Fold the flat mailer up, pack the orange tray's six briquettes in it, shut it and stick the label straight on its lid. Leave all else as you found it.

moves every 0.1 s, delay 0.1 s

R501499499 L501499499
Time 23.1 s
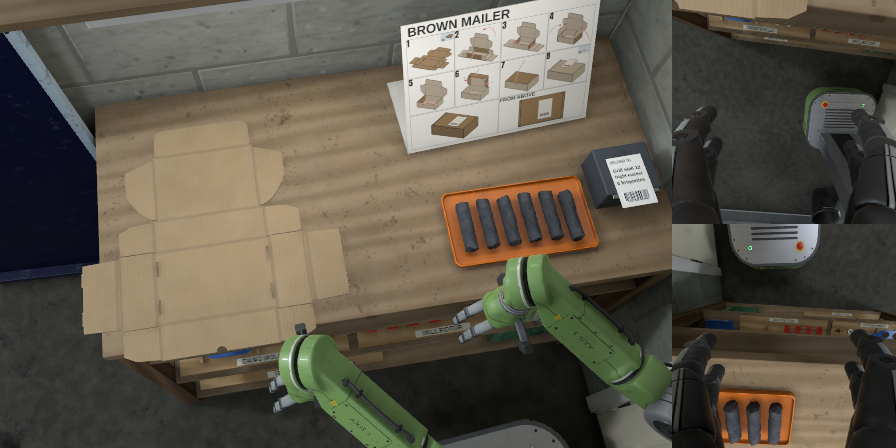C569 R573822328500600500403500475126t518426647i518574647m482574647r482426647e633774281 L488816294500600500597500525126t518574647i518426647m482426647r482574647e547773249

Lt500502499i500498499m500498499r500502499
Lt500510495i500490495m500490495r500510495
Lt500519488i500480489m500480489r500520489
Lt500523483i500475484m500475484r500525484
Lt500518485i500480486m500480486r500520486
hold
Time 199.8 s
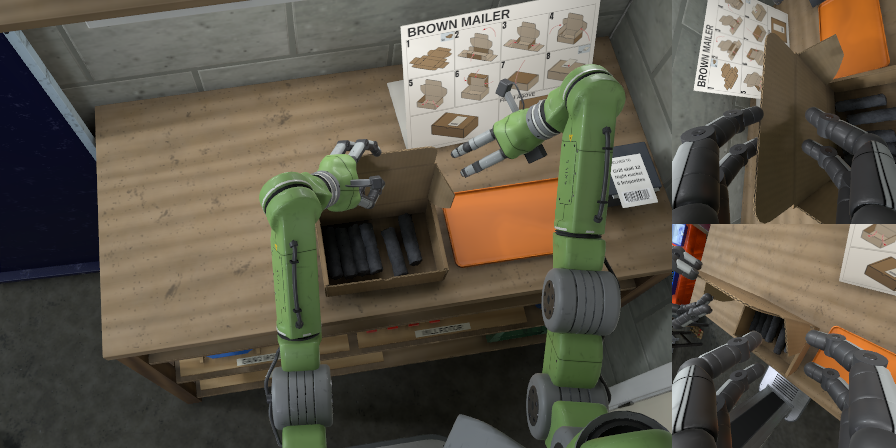C569 R558774390444583502569545557042t519471646i518529647m482529646r482471647e588750316 L511777384549564560512563423042t519528647i518470647m482472647r482528646e485779282

L501508491519500503500
L501508489519500503500i500503500
L501508487519500503500i500504500
L502509487519500503500i500505500
L502509487520500503500i500507499
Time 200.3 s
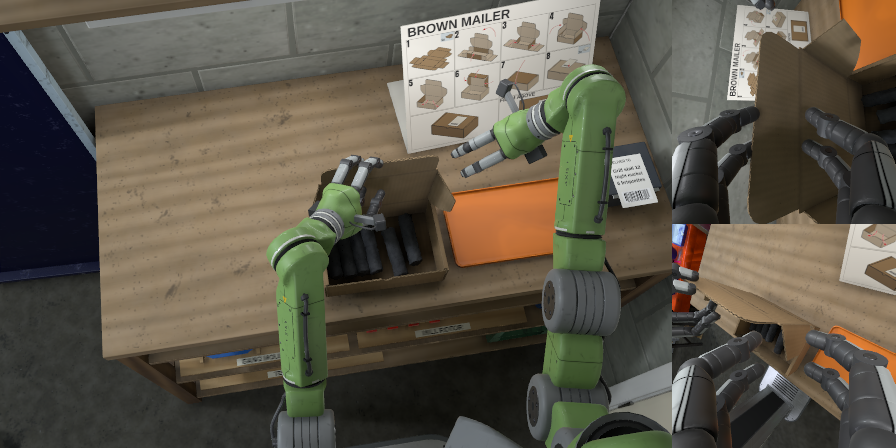C569 R558774390444583502569545557042t519471646i518529647m482529646r482471647e588750316 L512779380546545577509583446044t519528647i518468647m482471647r482528646e486792269

L502510487520500503500
L502511487519500503500i500508498m500502499
L502512488519500503500i500509498
L501513489519500503500i500510498m500503499
L501515490519500504500i500511498
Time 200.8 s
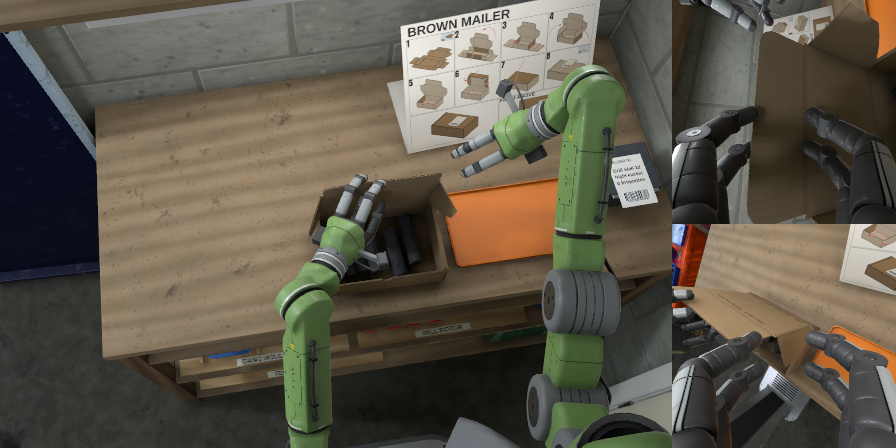C569 R557774390444583502569545557042t519471646i518529647m482529646r482471647e588750317 L513782374544518588504597478045t519528647i518467647m482470647r482528646e487805252

L501516490519500504500i500513498m500504499
L502518491519500503500i500514498
L502520492519500503500i500516498m500505499
L502522492519499503500i500517497m500506499
L502528492518499503500i500519497m500508499
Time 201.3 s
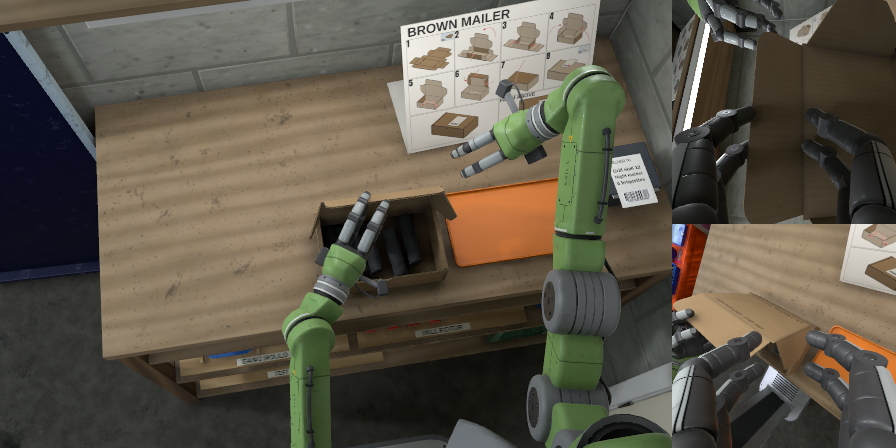C569 R557774389444583502569545557042t519471646i518529647m482529646r482471647e588750317 L513786369545489589499599513047t519528647i518465647m482468647r482528646e487814240

L501533493515499503500i500520496m500509499
L500534496505499502500i500520496
L500532498495500500500i500517496m500507498
L500527500486500498500i500512497m500505499
L499520502482500497500i500507498
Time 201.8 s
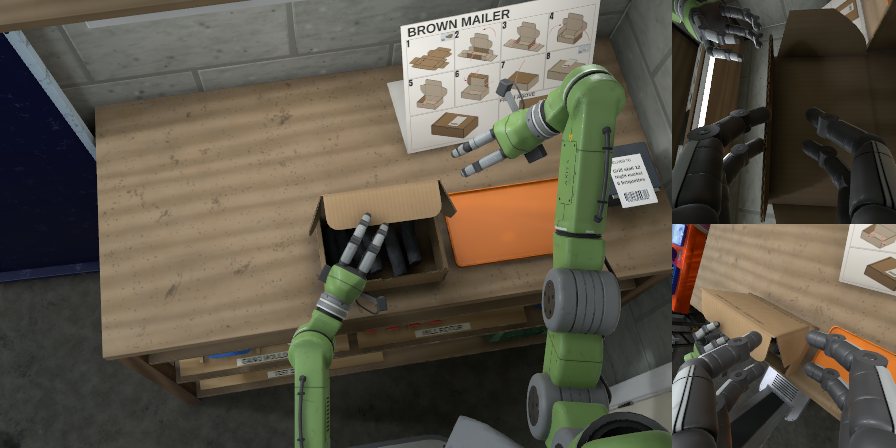C569 R558774390444583502569545556042t519471646i518529647m482529646r482471647e588750317 L514801366544480587496597524032t519528647i518480645m482474646r482528646e487821235

L499514503482500497500i500503499
L499510504484500498500i500495501
L499507503490500499500i500489503
Li500488502
Lm500508498
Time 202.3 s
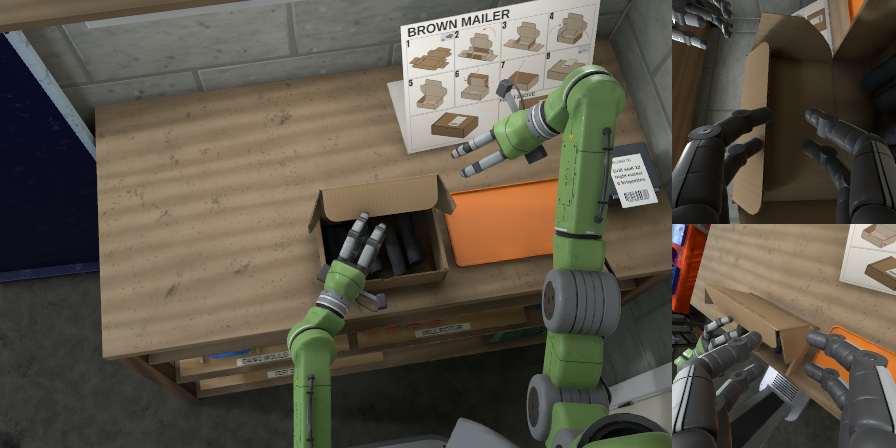C569 R558774390444583502569545557042t519471646i518529647m482529646r482471647e588750317 L514807368544500590500600500033t519528647i518479646m482470647r482528646e487817235

Lm500508498
L500499499501500500500t500501499i500497500m500507498r500501500
R500498498 L500493499506500501500
R500498497 L500486499513500502500t500501500i500499501
L499478501516500502500
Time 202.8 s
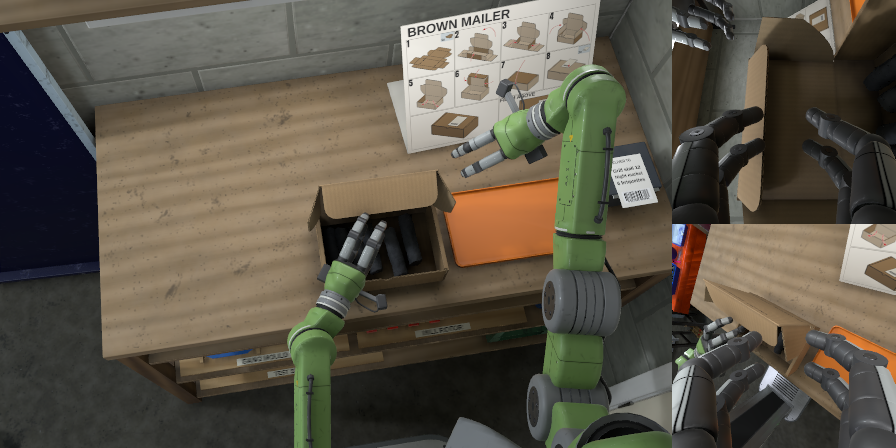C569 R558774390444583502569545557042t519471646i518529647m482529646r482471647e588750316 L514805368544496590499600505041t519529646i518472646m482473646r482528646e487818235

L499474503514500501500
L498470508505500500500m500502500
L497470509496500499500m500501500
L494473498494500499500m500500501
L491480485495499498500m500499501
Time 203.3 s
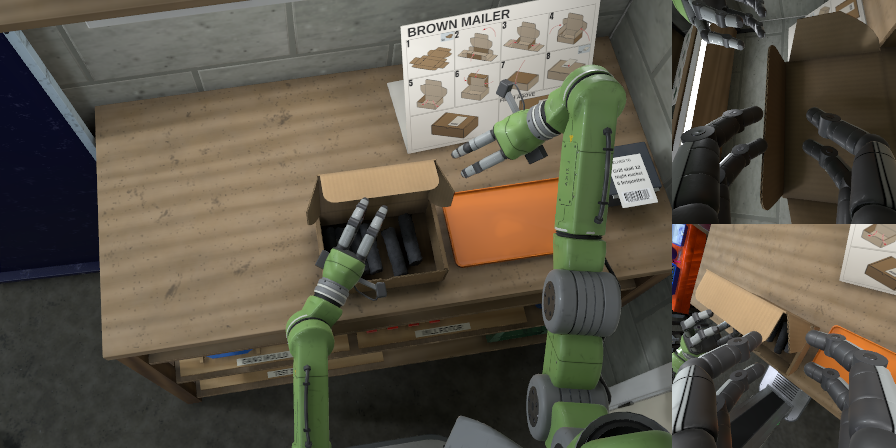C569 R558774389444583502569545557042t519471646i518529647m482529646r482471647e588750316 L513791371544487589498599515042t519529647i518471647m482475646r482528646e487818240

L489485482493498496500m500498501
L489487488488496493500m500497500
L487487496482493488500m500497500
L485487502477491485500
L483486506474490483500
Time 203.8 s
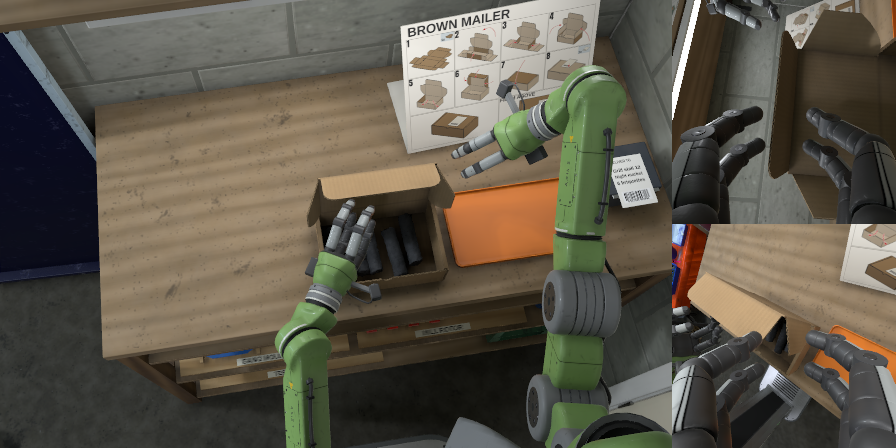C569 R558774389444583502569545557042t519471646i518529647m482529646r482471647e588750316 L506784366535505593513599490042t519529647i518471647m482472647r482528646e488810236

L482487506473489482500
L482487506473488482500
L482486506473489482500
L483486506473489482500
L483486506473489483500e494473545
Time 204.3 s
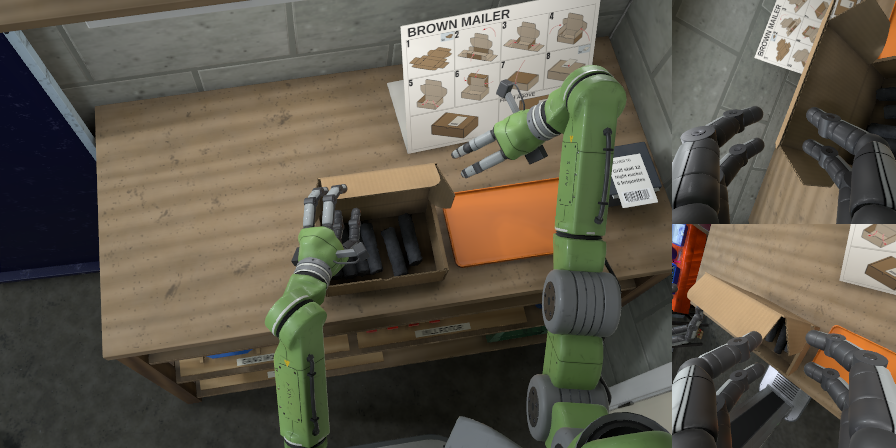C569 R558774389444583502569545557042t519471646i518529647m482529646r482471647e588750316 L497779369526536590544578456042t519529647i518471647m482471647r482529646e487800247

L482487506473489483500e492476551
L482487506473489483500
L483489507472490483500e488468551
L485491507472490483500e486469551
L489495509473489483500
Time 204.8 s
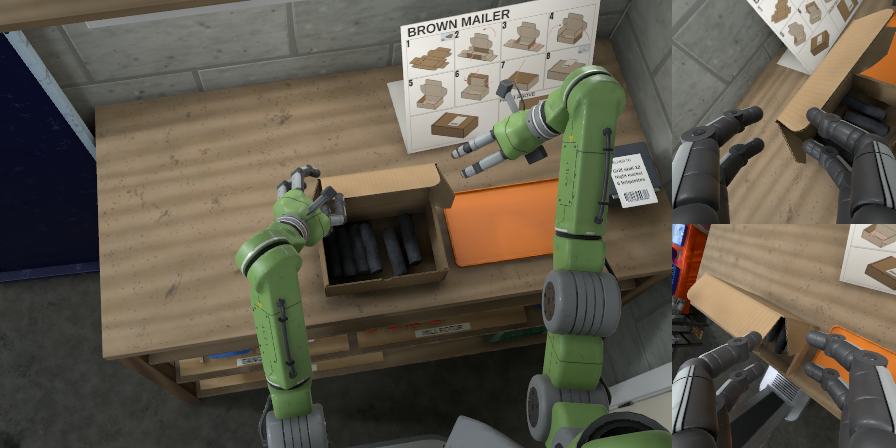C569 R558774389444583502569545557042t519471646i518529647m482529646r482471647e588750316 L489774373527567569572534439042t519529647i518471647m482471647r482529646e483785270

R498499499e499507504 L494500511473489483500e489467539
R487505500 L499505511473490483500
R475508502500501501500 L501506513474490483500
R469510504 L501507513474489483500
R471510503 L500508512475489484500
